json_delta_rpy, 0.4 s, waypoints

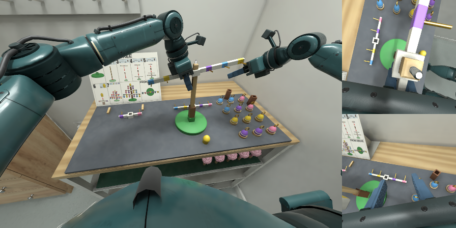R 547 -363 1117, 68 32 -66, 43 -90 0, 56. L 499 -140 1101, 1 -38 -93, -100 0 -1, 10. Base. Camera 106 -11 1340, 71 -10 -70, -14 -99 0

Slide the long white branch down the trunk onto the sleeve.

{"right": {"position": {"x": 3.2, "y": -0.4, "z": -1.3}, "rotation": {"roll": 0.0, "pitch": 0.2, "yaw": 0.0}}, "left": {"position": {"x": 3.2, "y": -1.0, "z": -0.8}, "rotation": {"roll": -0.4, "pitch": 0.3, "yaw": 0.0}, "grip": 0.00}}
